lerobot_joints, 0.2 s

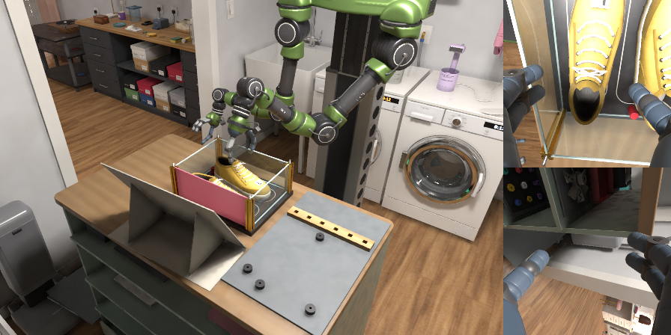R joints 79 -1 98 23 -93 -77, 319 -591 804, 89 0 -45, 45 -2 89, 80, tips 0 -49 146, 12 48 147, -12 48 147. L joints -33 36 95 -20 -100 -154, 584 -72 1029, -7 0 -100, 100 3 -7, 87, tips 0 53 145, 12 -52 147, -12 -52 146. Torso joints 598. Base. Camera 1461 721 1748, -64 -54 -55, -65 76 0
{"right_j1.pos": 79.3, "right_j2.pos": -0.9, "right_j3.pos": 97.9, "right_j4.pos": 23.0, "right_j5.pos": -92.9, "right_j6.pos": -76.7, "right_grip.pos": 64, "right_thumb_x.pos": 0.0, "right_thumb_y.pos": -49.2, "right_thumb_z.pos": 145.7, "right_index_x.pos": 11.5, "right_index_y.pos": 48.5, "right_index_z.pos": 146.9, "right_middle_x.pos": -11.5, "right_middle_y.pos": 48.1, "right_middle_z.pos": 146.7, "left_j1.pos": -33.1, "left_j2.pos": 36.3, "left_j3.pos": 95.0, "left_j4.pos": -19.7, "left_j5.pos": -100.0, "left_j6.pos": -154.3, "left_grip.pos": 69, "left_thumb_x.pos": 0.0, "left_thumb_y.pos": 52.8, "left_thumb_z.pos": 145.1, "left_index_x.pos": 11.5, "left_index_y.pos": -51.7, "left_index_z.pos": 146.6, "left_middle_x.pos": -11.5, "left_middle_y.pos": -51.5, "left_middle_z.pos": 146.4, "t1.pos": 598.1, "forward.pos": 0.0, "left.pos": 0.0, "turn_left.pos": 0.0}

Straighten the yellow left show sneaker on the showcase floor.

{"right_j1.pos": 79.3, "right_j2.pos": -0.9, "right_j3.pos": 97.9, "right_j4.pos": 23.0, "right_j5.pos": -92.9, "right_j6.pos": -76.7, "right_grip.pos": 64, "right_thumb_x.pos": 0.0, "right_thumb_y.pos": -49.4, "right_thumb_z.pos": 145.7, "right_index_x.pos": 11.5, "right_index_y.pos": 48.7, "right_index_z.pos": 146.9, "right_middle_x.pos": -11.5, "right_middle_y.pos": 48.2, "right_middle_z.pos": 146.7, "left_j1.pos": -33.2, "left_j2.pos": 35.5, "left_j3.pos": 94.8, "left_j4.pos": -19.7, "left_j5.pos": -99.1, "left_j6.pos": -154.0, "left_grip.pos": 69, "left_thumb_x.pos": 0.0, "left_thumb_y.pos": 53.0, "left_thumb_z.pos": 145.1, "left_index_x.pos": 11.5, "left_index_y.pos": -52.5, "left_index_z.pos": 146.6, "left_middle_x.pos": -11.5, "left_middle_y.pos": -51.7, "left_middle_z.pos": 146.4, "t1.pos": 598.1, "forward.pos": 0.0, "left.pos": 0.0, "turn_left.pos": 0.0}
